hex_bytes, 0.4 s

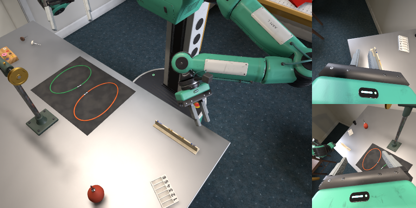R -267 450 669, 25 64 -73, -97 19 -16, 110. L 166 674 438, 35 68 -64, -87 -1 -49, 26. Camera 757, 1 80 60, 100 -1 0

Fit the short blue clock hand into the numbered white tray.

8008008008008008000008399068E99578076C8C37
